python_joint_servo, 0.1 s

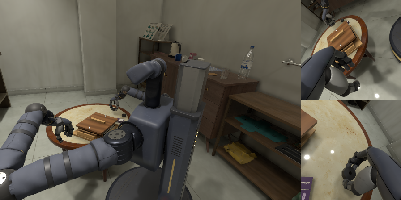R joints 35 59 -27 98 54 -69 21, 578 -397 523, 0 0 -100, 100 2 0, 28, tips 15 25 124, 24 68 125, 6 69 125, -10 42 56, -22 42 51. L joints 84 64 -72 116 113 -71 -34, 432 183 647, 0 0 -100, -10 99 0, 36, tips 15 -21 124, 21 -72 126, 4 -72 126, -12 -73 122, -28 -75 109. Torso joints 284. Base. Camera -225 621 1199, 38 -83 -41, -89 -45 9
right.servo_j([0.607, 1.038, -0.469, 1.708, 0.944, -1.209, 0.358])
right.gripper.move(0.028)
right.move_thumb(0.015, 0.025, 0.124)
right.move_index(0.024, 0.068, 0.125)
right.move_middle(0.006, 0.069, 0.125)
right.move_ring(-0.010, 0.042, 0.056)
right.move_little(-0.022, 0.042, 0.051)
left.servo_j([1.471, 1.116, -1.260, 2.017, 1.974, -1.244, -0.590])
left.gripper.move(0.036)
left.move_thumb(0.015, -0.021, 0.124)
left.move_index(0.021, -0.072, 0.126)
left.move_middle(0.004, -0.072, 0.126)
left.move_ring(-0.012, -0.073, 0.122)
left.move_little(-0.028, -0.075, 0.109)
torso.move(0.284)
base.move(0.000, 0.000, 0.000)

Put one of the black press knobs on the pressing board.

right.servo_j([0.702, 1.027, -0.469, 1.742, 1.025, -1.301, 0.280])
right.gripper.move(0.013)
right.move_thumb(0.016, 0.043, 0.119)
right.move_index(0.023, 0.058, 0.122)
right.move_middle(0.006, 0.059, 0.121)
right.move_little(-0.021, 0.041, 0.052)
left.move_index(0.021, -0.073, 0.126)
left.move_ring(-0.012, -0.072, 0.122)
